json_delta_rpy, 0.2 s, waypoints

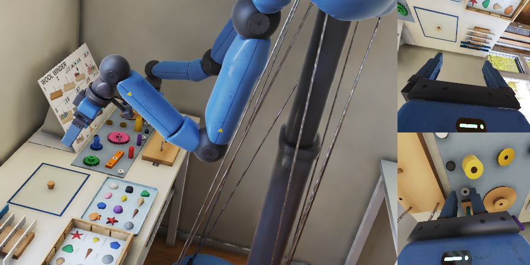R 460 -423 38, 0 0 -100, 100 0 0, 33. L 482 285 356, 43 0 -90, 0 100 0, 94. Base. Camera 31 1371 1071, 10 -86 -50, -97 -20 15

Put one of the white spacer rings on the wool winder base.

{"right": {"position": {"x": 2.4, "y": -0.4, "z": -5.3}}, "left": {"position": {"x": 0.3, "y": -0.2, "z": 0.0}}}
